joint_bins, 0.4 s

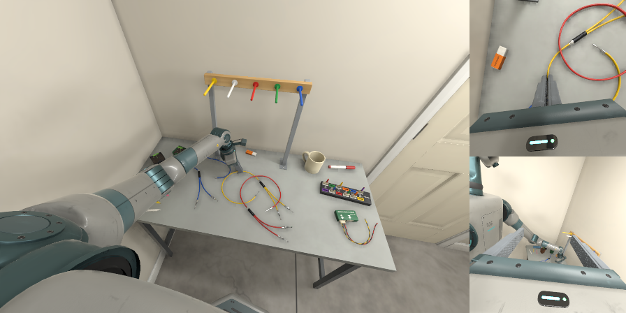R joints 33 44 29 142 -51 76 -5, 335 -209 673, 16 98 -8, 98 -15 10, 124. L joints 39 24 -36 61 -126 72 -48, 715 248 19, 17 -30 -94, -87 -49 0, 4. Torso joints 891. Camera 128 30 814, 62 26 -74, 39 -92 0

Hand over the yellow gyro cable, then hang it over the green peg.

149 136 80 125 103 133 127 217 128 138 120 172 108 144 161 0 128
